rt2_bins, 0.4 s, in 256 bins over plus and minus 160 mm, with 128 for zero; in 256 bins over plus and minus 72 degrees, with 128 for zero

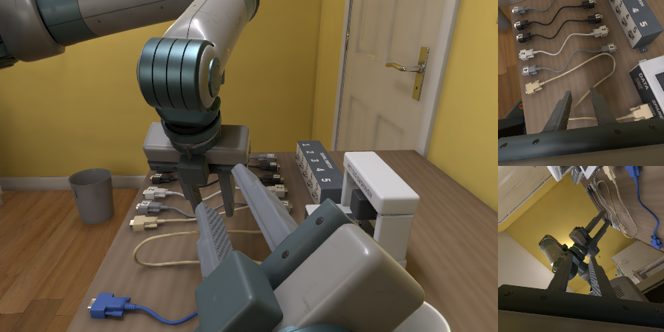R 554 -71 225, -37 93 1, -66 -25 -71, 36. L 486 154 86, 0 48 -88, 100 1 0, 41. Camera 605 -336 373, -11 91 -40, 99 13 0

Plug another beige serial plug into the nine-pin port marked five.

0 128 128 128 128 128 128 184 84 145 126 128 128 199 173
